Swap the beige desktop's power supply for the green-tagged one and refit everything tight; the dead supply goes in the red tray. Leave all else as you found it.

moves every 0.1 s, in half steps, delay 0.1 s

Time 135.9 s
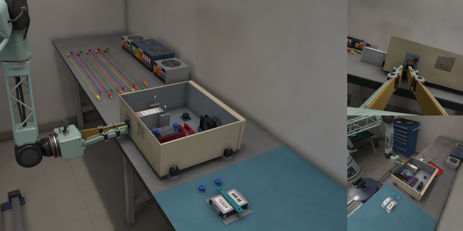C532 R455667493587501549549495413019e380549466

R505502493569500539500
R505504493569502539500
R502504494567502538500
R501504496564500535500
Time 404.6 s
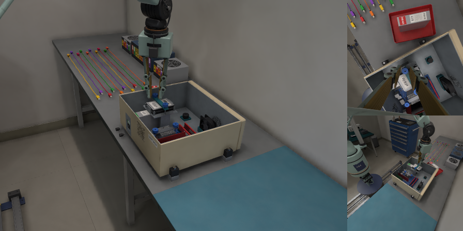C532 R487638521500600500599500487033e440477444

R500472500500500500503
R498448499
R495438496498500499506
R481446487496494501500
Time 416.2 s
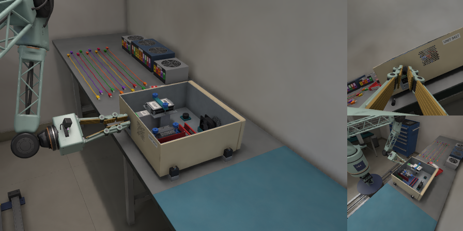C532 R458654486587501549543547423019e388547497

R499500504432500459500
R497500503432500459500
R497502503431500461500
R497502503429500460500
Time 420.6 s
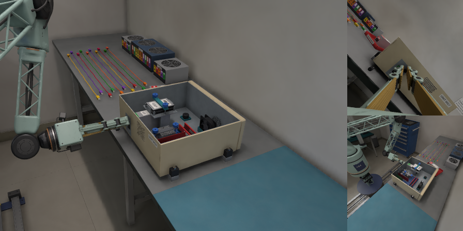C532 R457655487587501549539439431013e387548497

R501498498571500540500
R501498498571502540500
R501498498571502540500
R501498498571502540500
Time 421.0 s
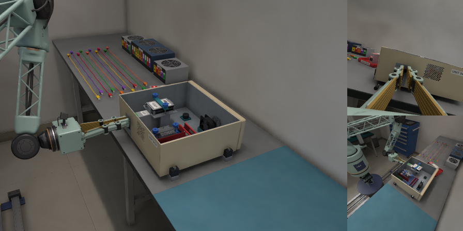C532 R457655487587501549549495413013e387548497

R501498498571502540500
R501498498571502540500
R501498498571500540500
R501498498571500540500
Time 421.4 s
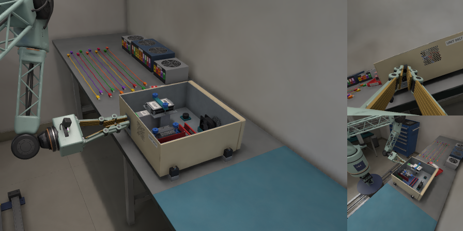C532 R457655487587500549542553426013e387548497

R501498498571502540500
R501498498571502540500
R501498498571502540500
R501498498571500540500
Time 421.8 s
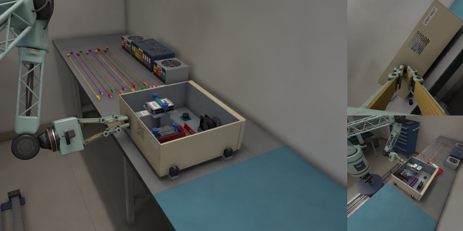C532 R457655487587500549519592466013e387549497

R501498498571502540500
R501498498571502540500
R501498498570500542500
R501498498571500540500
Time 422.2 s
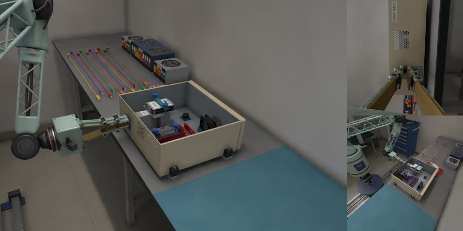C532 R457655487587500549490598518013e387549497

R501500498569500539500
R501500498569502539500
R501498498563500537500
R501498498539500522500
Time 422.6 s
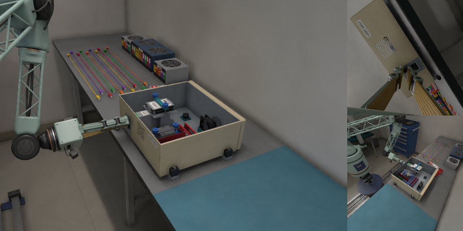C532 R457655487587500549465570562013e387549497

hold
R501500498502500501500
hold
R500500500
hold
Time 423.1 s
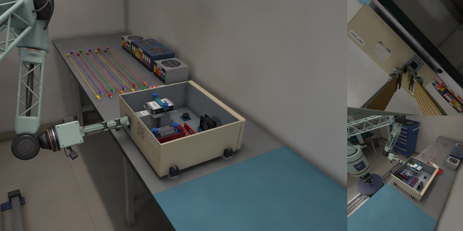C532 R457655487587500549460560569013e387549497

hold
hold
R501500498470500483510
R501500498440500466506
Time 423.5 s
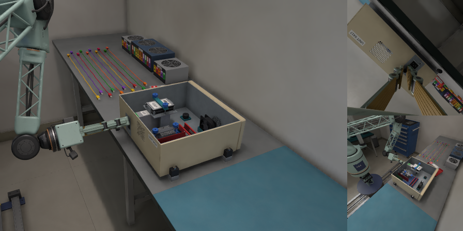C532 R457655487587500549461560569013e387549497

R501498498427500460500
R501498498427500460500
R500500500429500460500
R499502502430500458500
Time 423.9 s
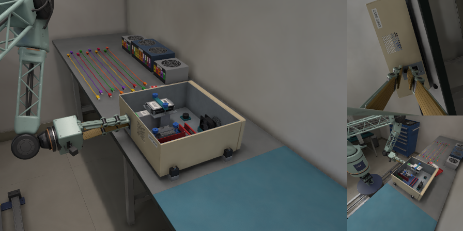C532 R457655487587501549482593531019e387548497

R499500502432500459500
R500500500431500461500
R501500498431500461500
R500500500429500460500
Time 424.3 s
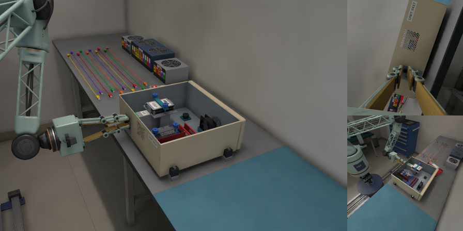C532 R457655487587500549512597479019e387549497

R500500500429500460500
R500498500431500461500
R500500500431500461500
R500500500431500461500
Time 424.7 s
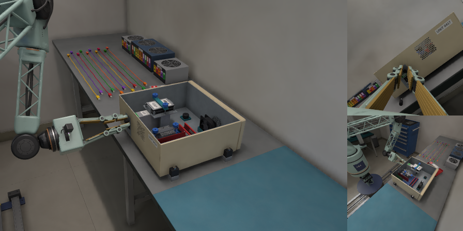C532 R457655487587500549537566434019e387548497

R500500500431498461500
R500500500431498461500
R500500500429500460500
R500500500429500460500
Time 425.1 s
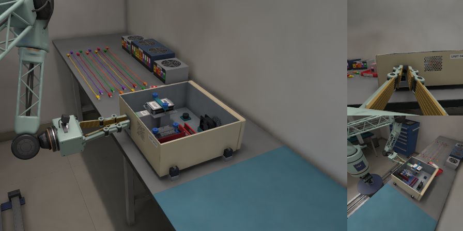C532 R457655487587500549549512414019e387549497

R500500500431500461500
R500500500431500461500
R500500500431500461500
R500500500429500460500
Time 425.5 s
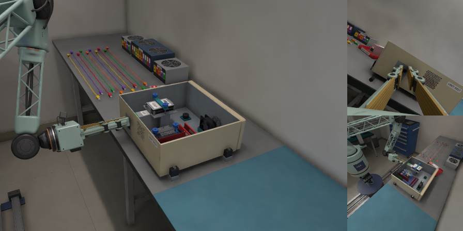C532 R457655487587500549543453423019e387548497

R500500500429498460500
R500500500431498461500
R500500500431500461500
R499500502431500461500
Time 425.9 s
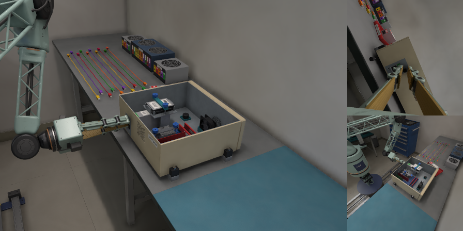C532 R458655487587500549523411460019e387548497

R500500500431500461500
R500500500431500461500
R500500500429500460500
R500500500429500460500
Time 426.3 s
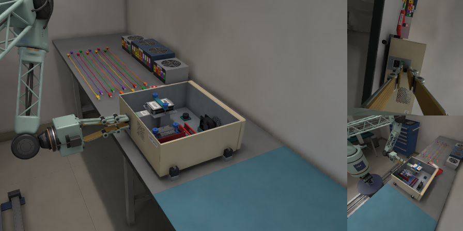C532 R457655487587500549491402518019e387548497

R500500500431498461500
R500500500431498461500
R500500500431500461500
R500500500429500460500
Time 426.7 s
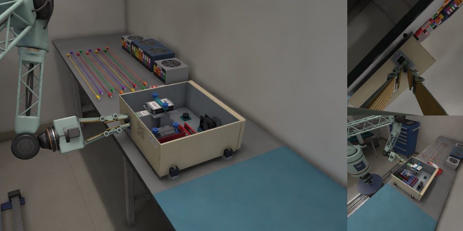C532 R457655487587500549467426558019e387549497

R500500500429500460500
R500500500431500461500
R500500500431500461500
R500500500431500461500
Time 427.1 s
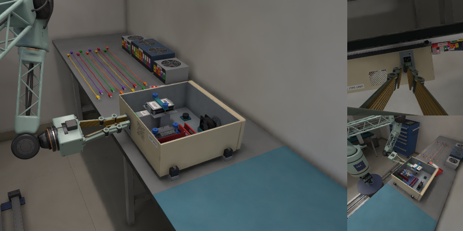C532 R457655487587500549453477585019e387548497

R500500500437498463490
R500500500484498490500
R500500500537500522500
R501498498565502538500
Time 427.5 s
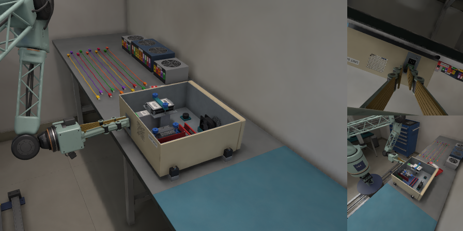C532 R457655487587500550451519585014e387549497

R501498498573500540500
R501498498573500540494
R501498498571500540500
R501498498570502542500
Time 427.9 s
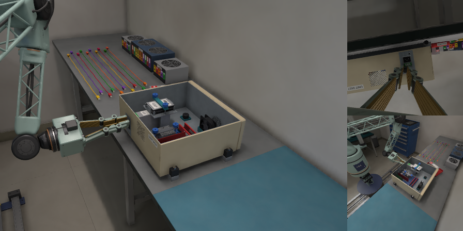C532 R457655487587500550454463581013e387549497

R501498498571502540500
R501500498571500540500
R501500498573500540500
R501498498571500540500
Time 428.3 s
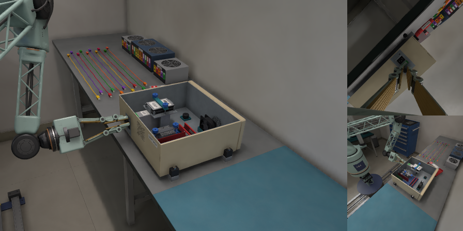C532 R457655487587500549473417548013e387549497

R501498498570502542500
R501498498571502540500
R501500498571500540500
R501500498571500540500
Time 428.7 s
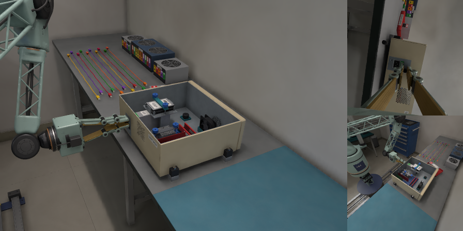C532 R457655487587501549502400498013e387548497

R501498498570500542500
R501498498570502542500
R501500498571502540500
R501500498571500540500
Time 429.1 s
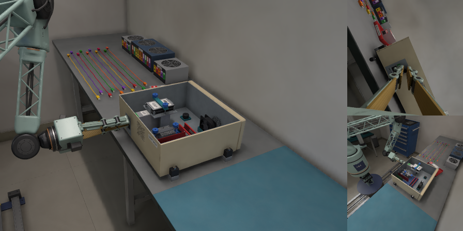C532 R457655487587501549530419449013e387548497

R501500498571500540500
R501498498571500540500
R501498498571502540500
R501498498570500542500
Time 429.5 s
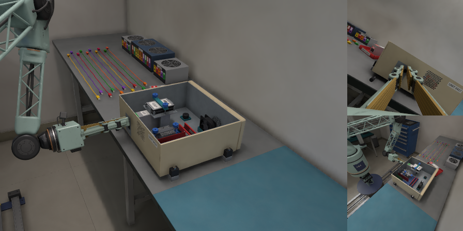C532 R457655487587500549547467418013e387549497

R501498498570500542500
R501500498571502540500
R501500498571502540500
R501500498569500539500
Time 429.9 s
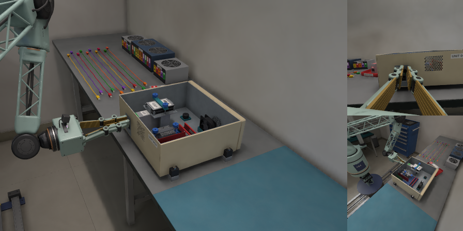C532 R457655487587501549547527416013e387548497

R501498498569500539500
R501500498571502540500
R501498498571502540500
R501498498571500540500
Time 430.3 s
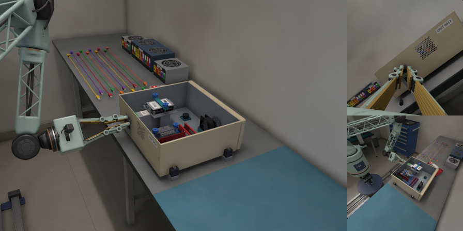C532 R457655487587500549531577444013e387549497

R501498498571502540500
R501498498571502540500
R501498498569500539500
R501498498569500539500
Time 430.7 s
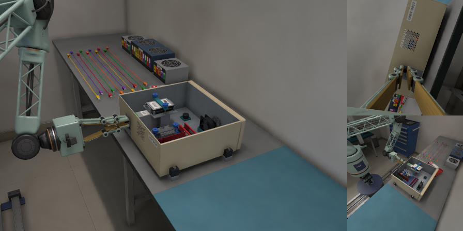C532 R457655487587500549504600493013e387549497

R501498498571502540500
R501498498571502540500
R501498498571500540500
R501498498569500539500
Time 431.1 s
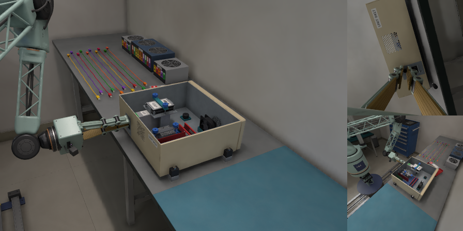C532 R458655487587500549476587543013e387549497

R501498498549500528500
R501498498521500512500
hold
hold
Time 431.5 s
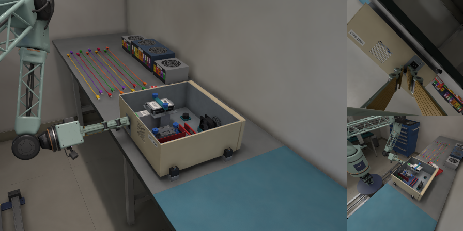C532 R458655487587500550460560569013e388549497

R500500500500500500500
hold
hold
hold
R501500498472500484510
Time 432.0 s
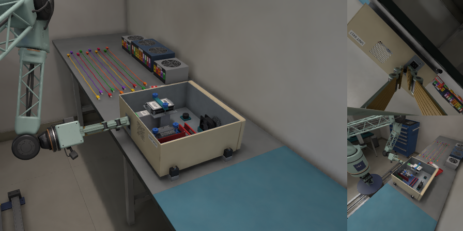C532 R458655487587500549461560570013e387549497

R501500498443500469506
R501498498433500462500
R500498500431500461500
R500500500429500460500
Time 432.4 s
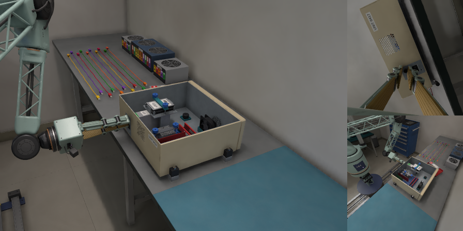C532 R458655487587500549481592533019e388549497

R500500500429500460500
R500500500431500461500
R500500500431500461500
R500500500431500461500
